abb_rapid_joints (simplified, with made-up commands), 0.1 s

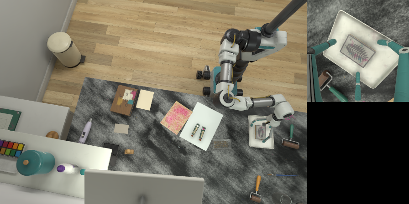R joints 94 11 -100 112 68 -85 -75, 543 119 25, 26 0 -97, -97 3 -26, 138, tips 0 -78 200, 63 35 199, -66 38 198. Torso joints 249. Base. Camera 840 -607 1484, -29 -3 -96, -8 100 -1
MoveAbsJ [94.4,11.0,-100.5,111.9,68.0,-84.7,-74.7], v10, fine, tool0;
g_MoveTo 137.6;
Set_thumb [0.0,-77.6,199.6];
Set_index [62.7,35.0,198.9];
Set_middle [-65.7,38.4,198.2];
Set_torso [249.5];
Set_base [0.0,0.0,0.0];

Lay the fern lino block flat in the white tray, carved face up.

MoveAbsJ [94.3,11.2,-100.5,112.2,67.8,-84.6,-74.5], v20, fine, tool0;
g_MoveTo 141.7;
Set_thumb [0.0,-73.6,199.6];
Set_index [70.4,42.5,197.3];
Set_middle [-62.7,36.4,199.1];
